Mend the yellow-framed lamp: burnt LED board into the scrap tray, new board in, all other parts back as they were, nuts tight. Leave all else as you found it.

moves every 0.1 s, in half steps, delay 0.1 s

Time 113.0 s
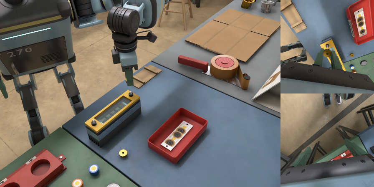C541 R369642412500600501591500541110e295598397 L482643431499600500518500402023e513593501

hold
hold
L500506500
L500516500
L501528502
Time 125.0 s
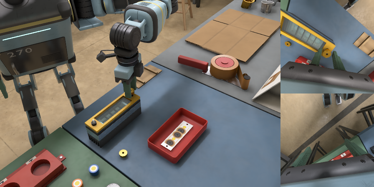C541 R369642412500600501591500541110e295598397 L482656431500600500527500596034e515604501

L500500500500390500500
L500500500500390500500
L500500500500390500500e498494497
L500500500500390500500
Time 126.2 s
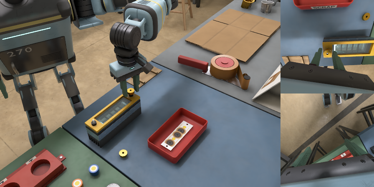C541 R369642412500600501591500541110e295598397 L482655431500600500422500437034e514600501

L500500500500390500500
L500500500500390500500e498492501
L500500500500390500500
L500498500500390500500
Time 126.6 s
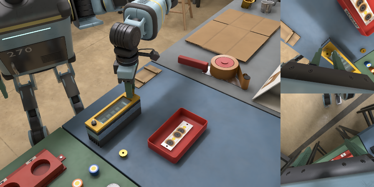C541 R369642412500600501591500541110e295598397 L482655431500600500484500401034e514599501

L500500500500396500486e498492501
L500500500500426500500
L500500500500458500500
L500500500500482500500
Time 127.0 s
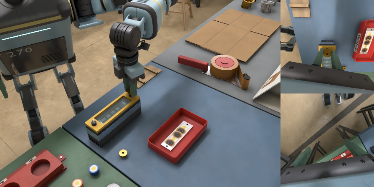C541 R369642412500600501591500541110e295598397 L482655431500600500562500421024e514597501

hold
L500500500500500500495
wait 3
L500500500500522500500
L500500500500550500500
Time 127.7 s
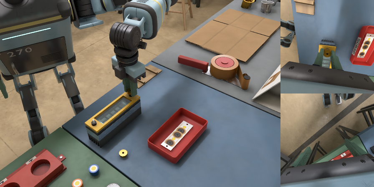C541 R369642412500600501591500541110e295598397 L482655431500600500568500427023e514597501

L500500500500578500500e500500500
L500500500500598500500
L500500500500608500500
L500500500500610500500
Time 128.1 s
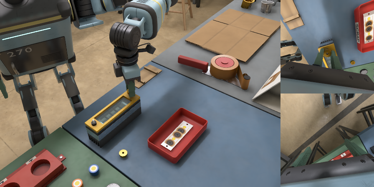C541 R369642412500600501591500541110e295598397 L482655431500600500529500404023e514598501

L500500500500610500500e501502502
L500500500500610500500
L500500500500608500500
L500500500500608500500
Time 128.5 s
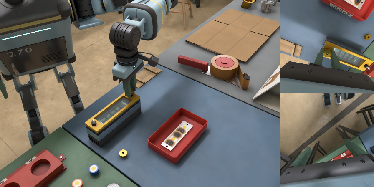C541 R369642412500600501591500541110e295598397 L482655431500600500440500420023e514599501

L500500500500610500500e501502502
L500500500500610500500
L500500500500610500500
L500500500500610500500
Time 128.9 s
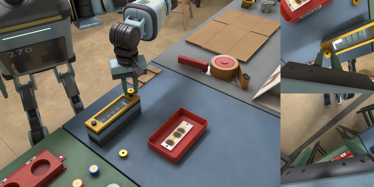C541 R369642412500600501591500541110e295598397 L482655431500600500400500490023e515601501

L500500500500610500500e501502502
L500500500500610500500
L500500500500610500500
L500500500501610502500
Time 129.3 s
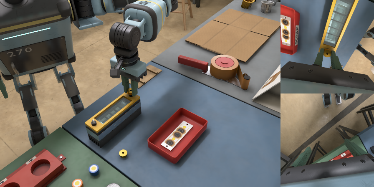C541 R369642412500600501591500541110e295598397 L482655431500600500426500568023e515602501

L500500500501610502500e501504502
L500500500500610500500
L500500500500610500500
L500500500500610500500e500500500
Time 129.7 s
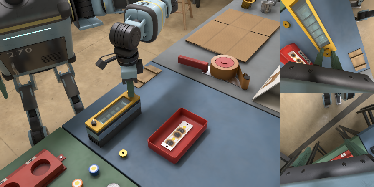C541 R369642412500600501591500541110e295598397 L482655431500600500491500600023e515604500

L500500500500610500500
L500500500500608500500
L500500500500608500500
L500500500500610500500e498502501
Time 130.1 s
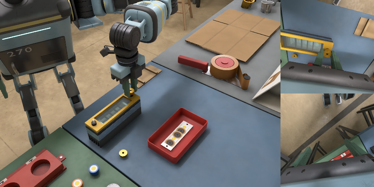C541 R369642412500600501591500541110e295598397 L482656431500600500575500566023e515605500

L500502500500610500500
L501502502500604500500
L501502502501576502500
L501500502501540502511
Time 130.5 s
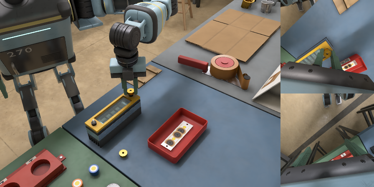C541 R369642412500600501591500541110e295598397 L482656431500600500600500500023e515606500

L500500500500496500500
L500500500500456500500e502494499
L500500500500424500500
L500500500500402500500
